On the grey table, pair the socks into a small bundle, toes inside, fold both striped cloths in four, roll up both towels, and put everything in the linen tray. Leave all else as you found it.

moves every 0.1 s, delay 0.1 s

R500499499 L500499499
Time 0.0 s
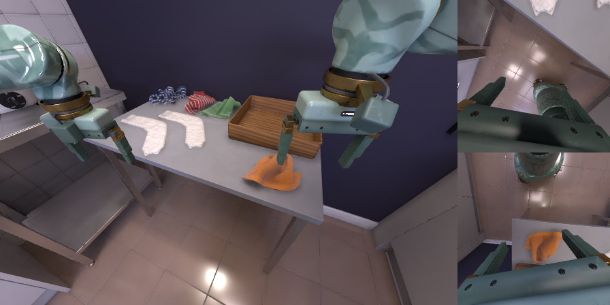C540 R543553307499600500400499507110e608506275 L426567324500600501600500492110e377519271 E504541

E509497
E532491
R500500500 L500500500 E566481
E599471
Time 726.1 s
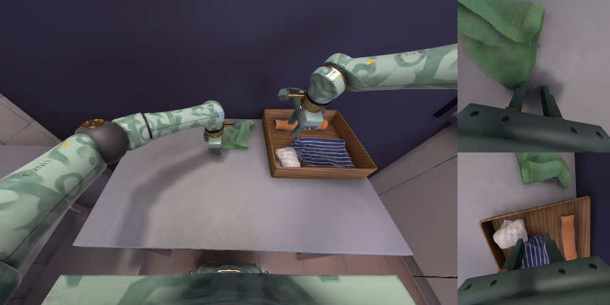C551 R559595355495596526501474597039e610517292 L493632360506599512498512401031e436562308 E500552

L500502505
L501502503
L500503502500500500494
L500503501
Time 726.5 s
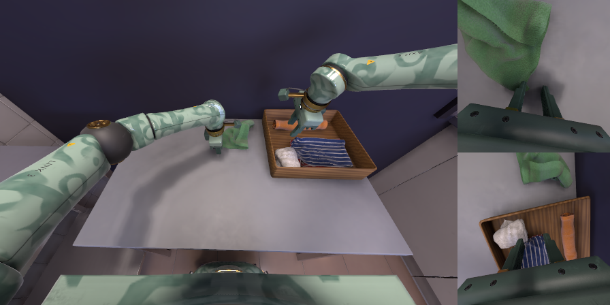C551 R559595355495596526501474597039e610517292 L493633363505599512498512401031e438562308 E500552

L500503501499500500490
L500503501498500500500
L500503501497500500495
L499503502
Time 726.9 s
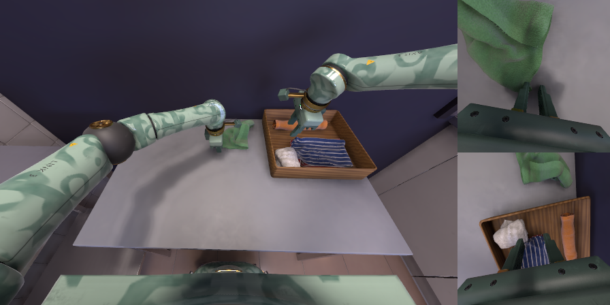C551 R559595355495596526501474597039e610517292 L493633363505599511498511401019e439562309 E500552

L499503502498500500496
L499504503498500500500
L499504503497500500497
hold
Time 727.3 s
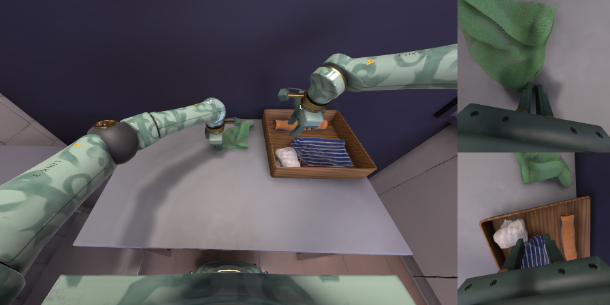C551 R559595355495596526501474597039e610517292 L493633365505599509498509400010e442562309 E500552

L499504501498500500495
L499504502498500500500
hold
L499505500499500500500
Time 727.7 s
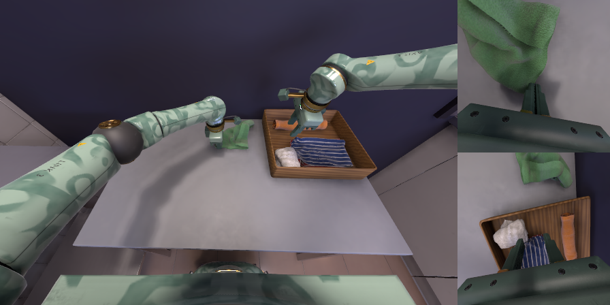C551 R559595355495596526501474597039e610517292 L493633366506600506498506400001e444562309 E500552

L499504499
L499500497
L498495492499500499500
L498488487499500498500
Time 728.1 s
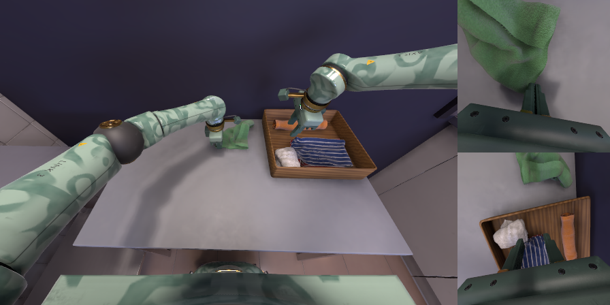C551 R559595355495596526501474597039e610517292 L493633365506600506498506400001e444562308 E500552

L497482483e474488502
L497480483500500498500
L498483485
L499490491
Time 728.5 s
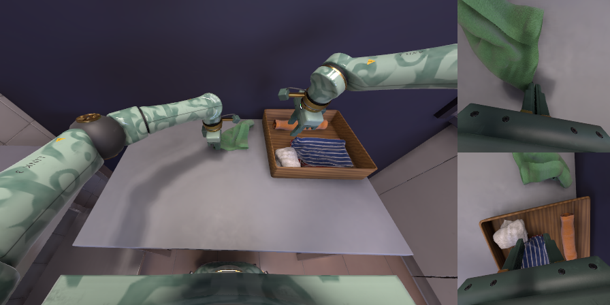C551 R559595355495596526501474597039e610517292 L492626359508600506499506400001e434558309 E500552

hold
hold
hold
hold
